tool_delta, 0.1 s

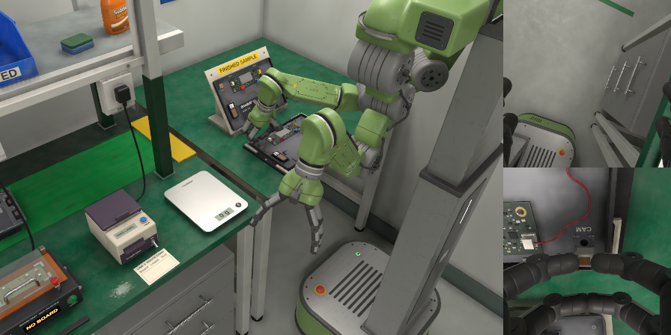R 40 947 1255, -19 96 18, -72 -1 -69, 8, tips 19 -13 131, 18 11 131, -18 6 129, -18 -6 129. L 102 779 679, -25 93 -29, -90 -11 42, 126, tips 18 74 147, 18 -74 147, -18 -74 147, -18 74 147. Base. Camera 1746, 2 65 76, 100 -3 0

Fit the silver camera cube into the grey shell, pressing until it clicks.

R500500500500499500492t500504498i500494497m500498499r500502499 L500500500500500500500 B500500500
